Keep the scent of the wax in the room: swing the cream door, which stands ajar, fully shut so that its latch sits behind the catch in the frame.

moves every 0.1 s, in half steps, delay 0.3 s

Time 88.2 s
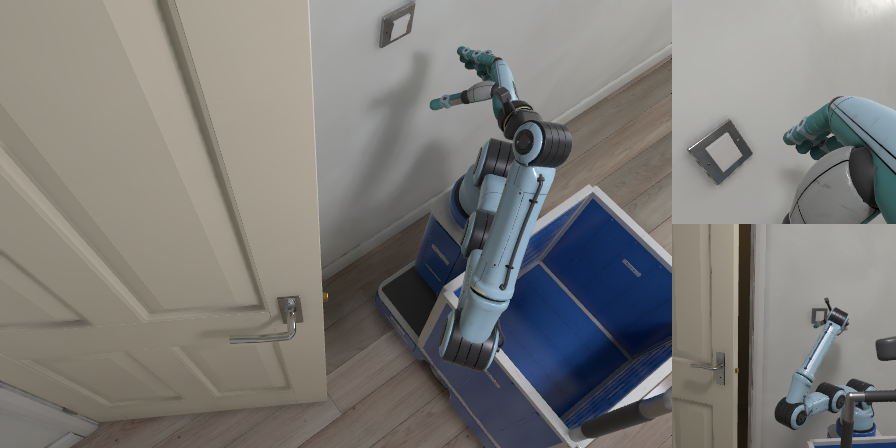C563 R559724449425547546548490587114t518487647i525624648m505625649r485625645l467623622e570791333

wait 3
R502500498
R502498498498498500500
R504498496498498502500
R504498496498496502500
R507498495498496502500
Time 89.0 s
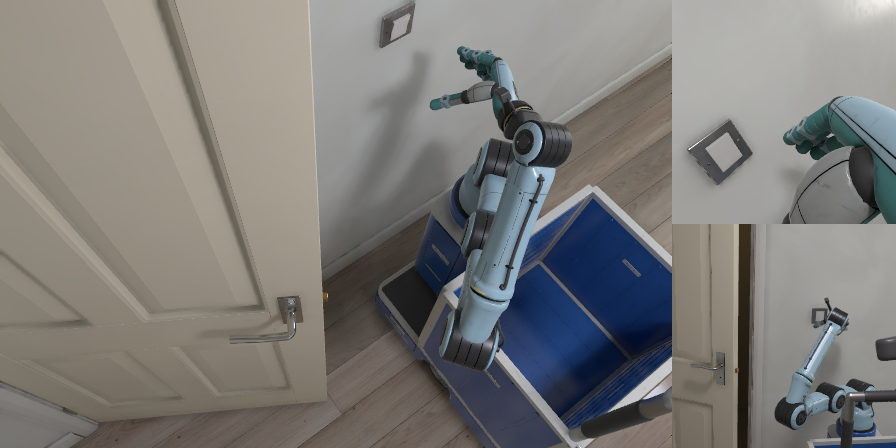C563 R559724448425547546548490587114t518487647i525624648m505625649r485625645l467623622e570791333

R509498495496496502500
R509498495494494501500
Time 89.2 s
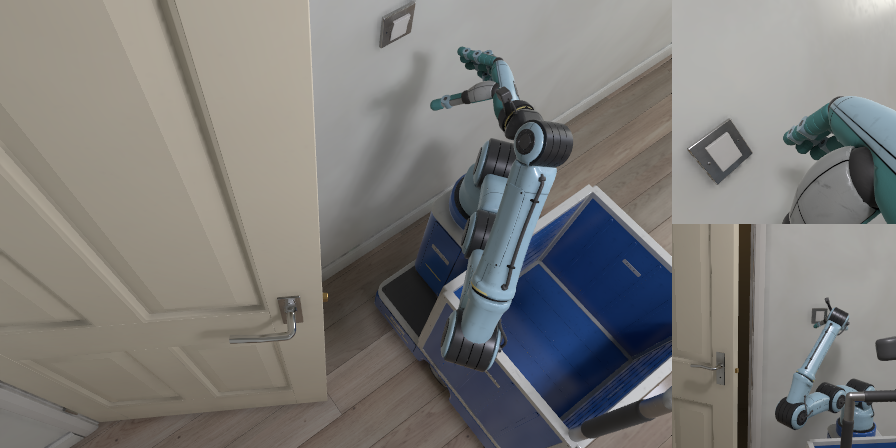C563 R559724448425547546547491588114t518487647i525624648m505625649r485625645l467623622e572790333

R511496493494494501500
R511496493494492501500
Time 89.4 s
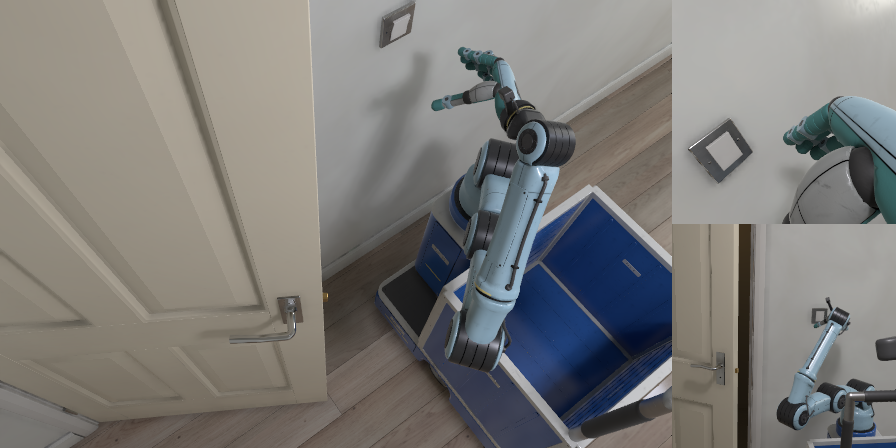C563 R559723448424547545546491588114t518487647i525624648m505625649r485625645l467623622e573790332

R513496493494492503500
R513496491494492503500
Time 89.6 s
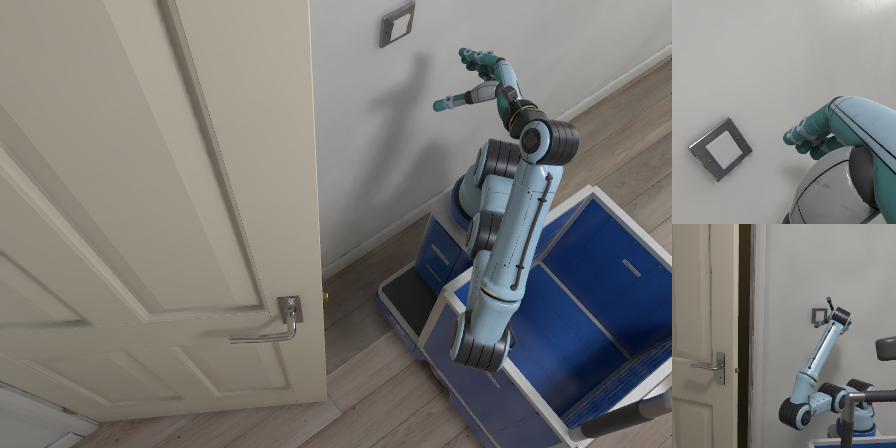C563 R560723447423548543545492589114t518487647i525624648m505625649r485625645l467623622e575789332

R515496492492492503500
R515496492492490503500
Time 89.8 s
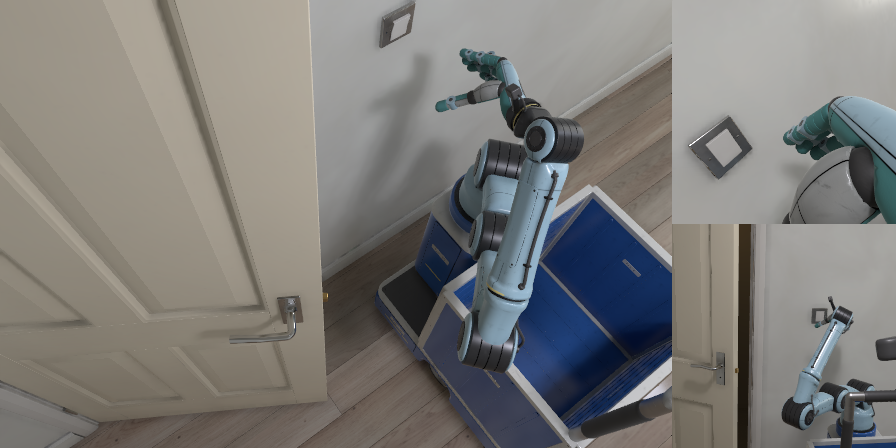C563 R561723447422548540543495590114t518487647i525624648m505625649r485625645l467623622e581787331

R517496494490490503500
R517494494490488503500
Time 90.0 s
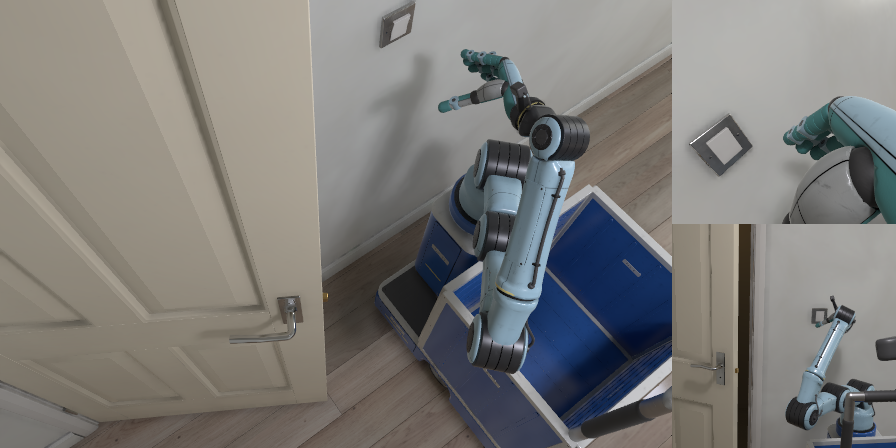C563 R562723446421548538542496591114t518487647i525624648m505625649r485625645l467623622e584786330

R519494494490488501500
R521494492490488501500
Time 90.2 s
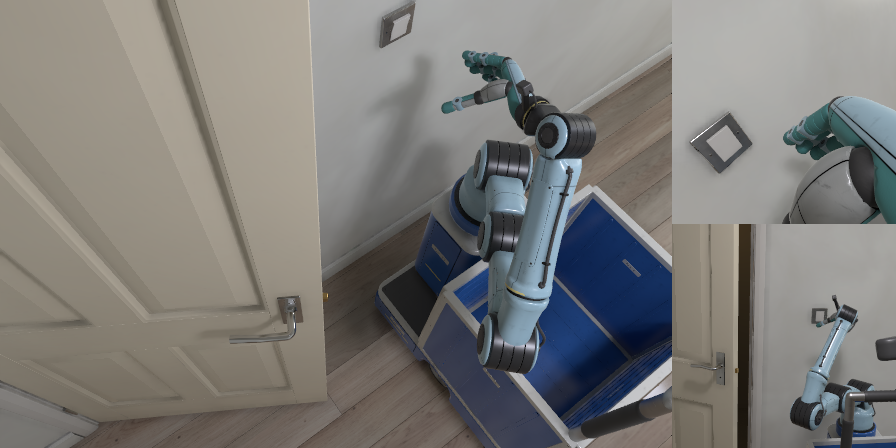C563 R563722445419548534539499592114t518487647i525624648m505625649r485625645l467623622e592783329

R521494494488488501500
R521494496488488503500
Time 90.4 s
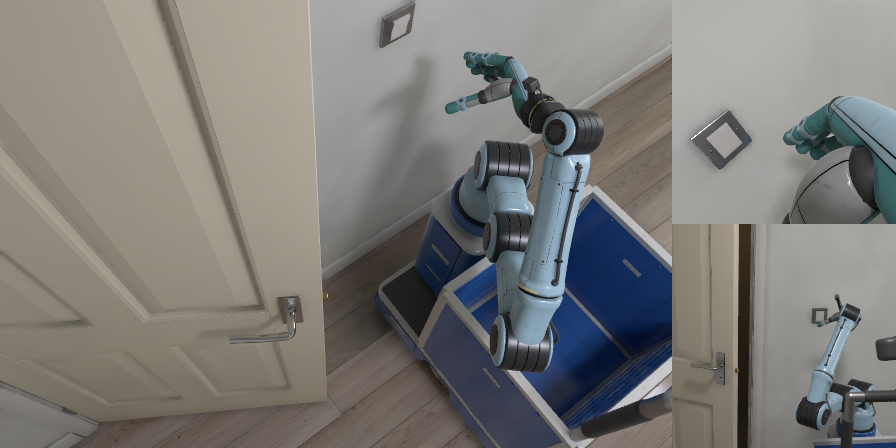C563 R564722444418549530536502593114t518487647i525624648m505625649r485625645l467623622e599781329

R520494498488486501500
R520494498488486501500
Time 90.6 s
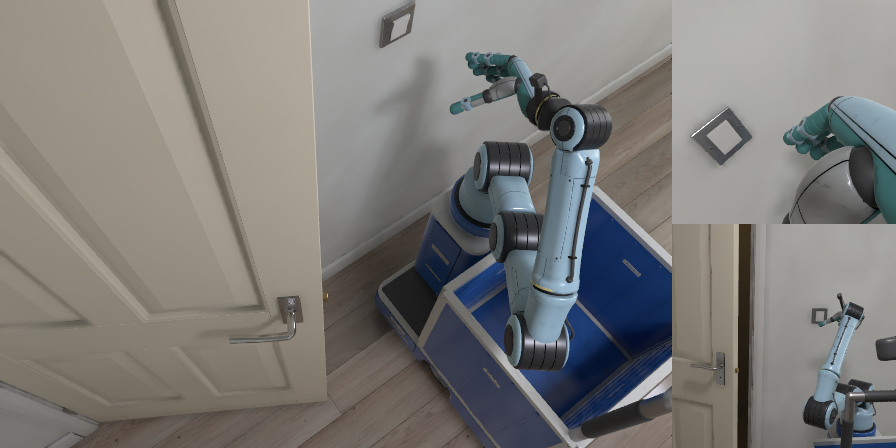C563 R566722444417549526533505594114t518487647i525624648m505625649r485625645l467623622e606779329

R520494498486486500500
R520494500486486500500
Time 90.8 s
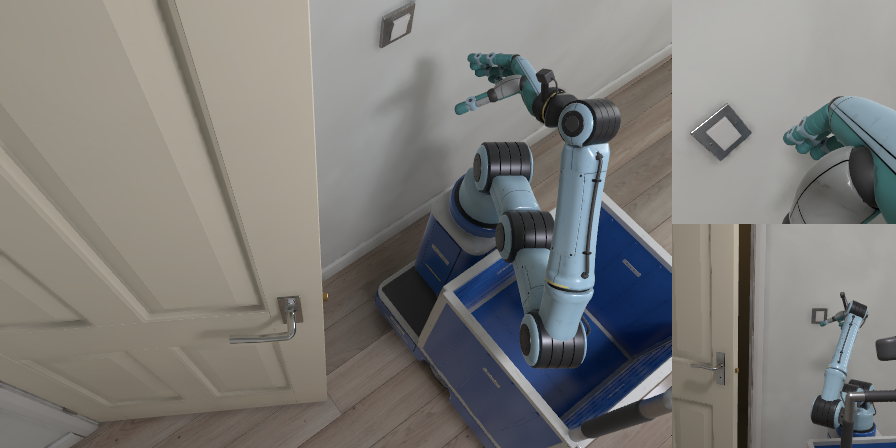C563 R567721443416550523531507595114t518487647i525624648m505625649r485625645l467623622e610777330

R520494500486484498500
R520494504486484498500
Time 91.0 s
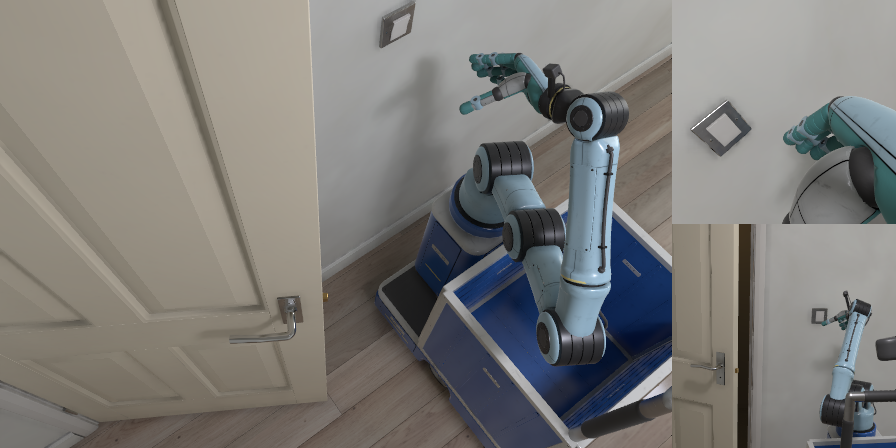C563 R569721443415550517526512596114t518487647i525624648m505625649r485625645l467623622e622773332

R520494504486484496500
R517494506486484496500
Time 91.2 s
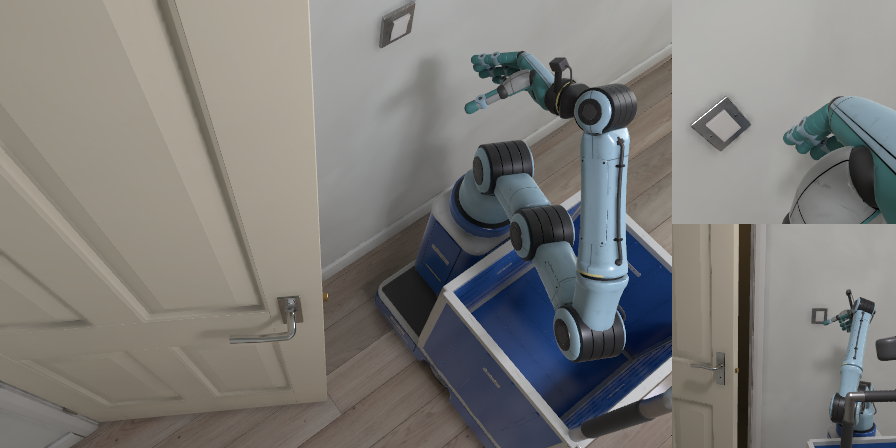C563 R570720442415551513523514596114t518487647i525624648m505625649r485625645l467623622e626771333

R515496508486484496500
R515496510486484496500
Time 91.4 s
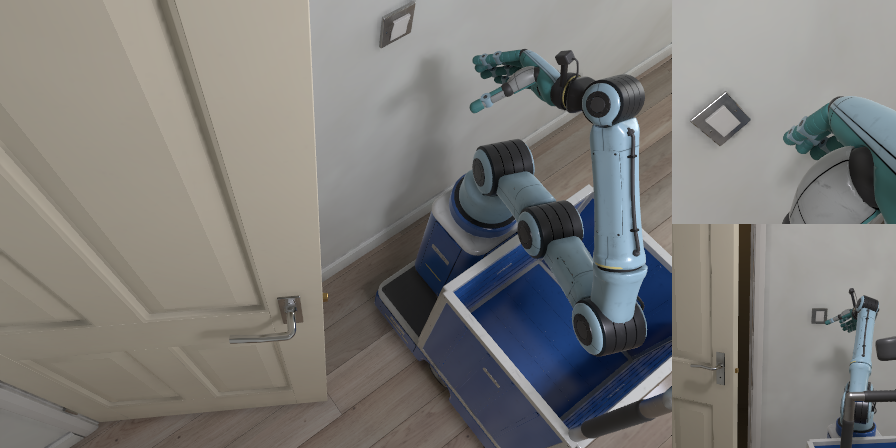C563 R572720442415552506518519597114t518487647i525624648m505625649r485625645l467623622e640767338

R513496512487484494500
R511494513487482494500
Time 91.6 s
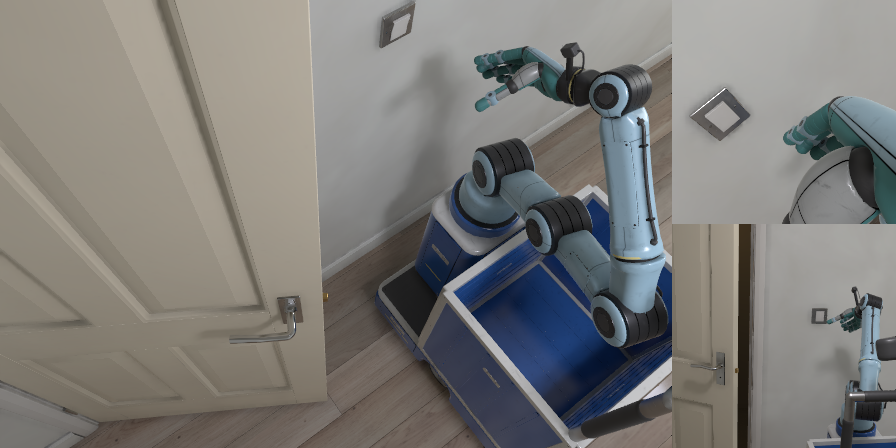C563 R574719443415553500514522596114t518487647i525624648m505625649r485625645l467623622e649763342

R509494513487482492500
R504494515487482492500
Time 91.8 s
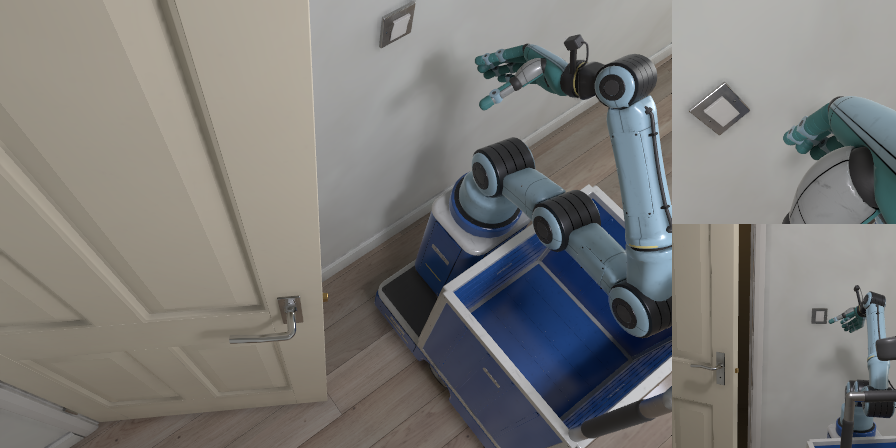C563 R574719443415553496511525596114t518487647i525624648m505625649r485625645l467623622e653762344

R502496514487484492500
R500496516489484491500
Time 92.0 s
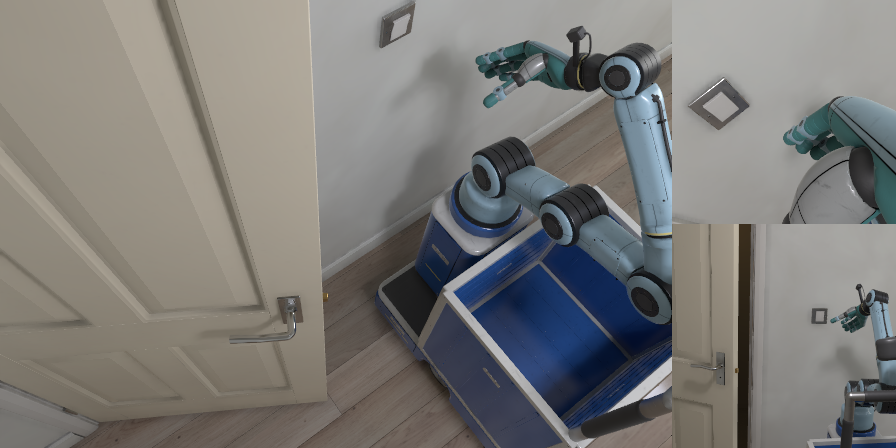C563 R575719444417554490508528596114t518487647i525624648m505625649r485625645l467623622e662758350

R498496516489482491500
R494496515489482489500
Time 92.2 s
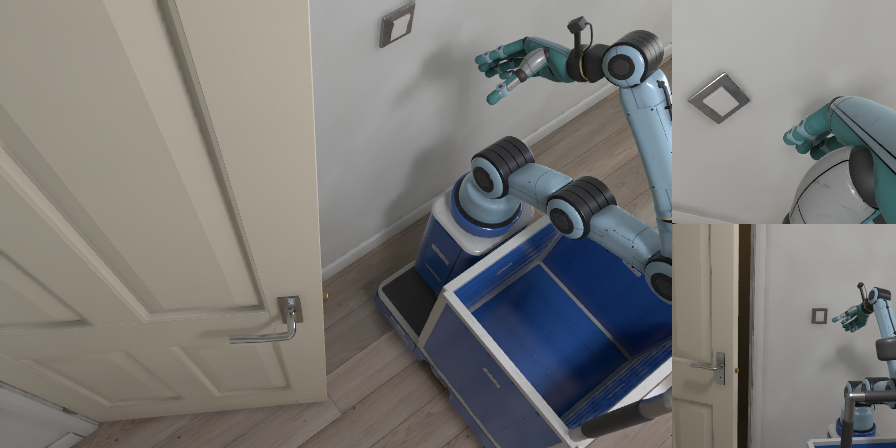C563 R576718445419556483502532595114t518487647i525624648m505625649r485625645l467623622e674752362

R490496515491482491500
R486496512491484489500
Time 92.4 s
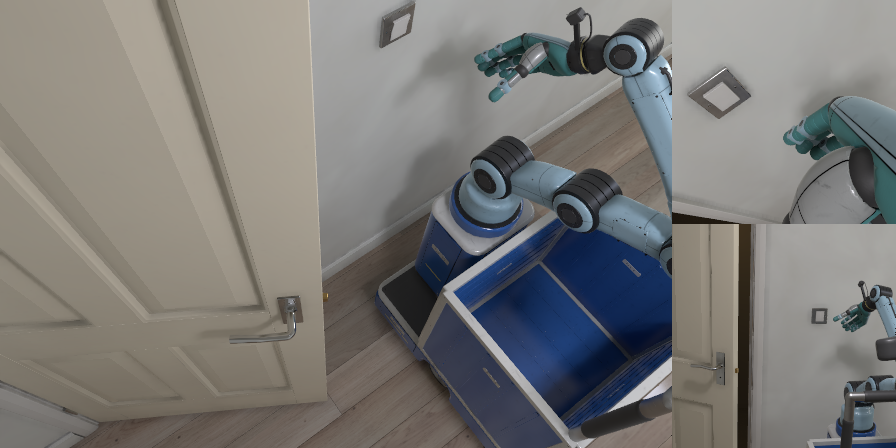C563 R576718446421557478499535594114t518487647i525624648m505625649r485625645l467623622e681748370

R484498512493484489500
R480498512493484489500
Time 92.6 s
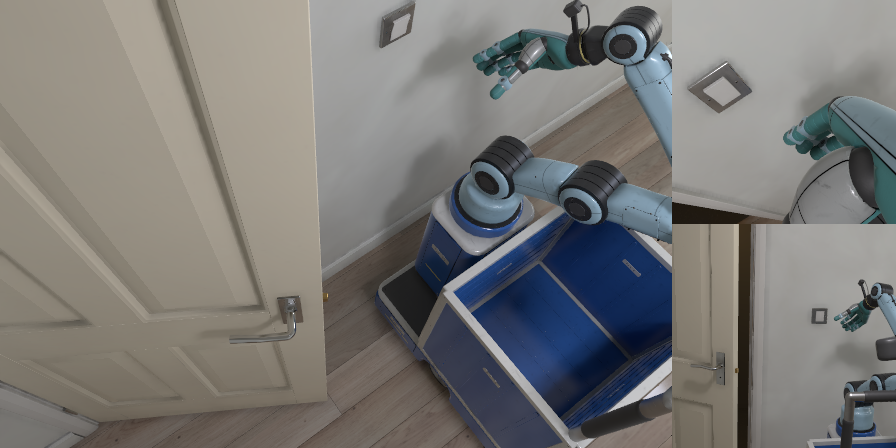C563 R576718446423558473496538593114t518487647i525624648m505625649r485625645l467623622e684746375

R479498510495484489500
R477498507495482489500
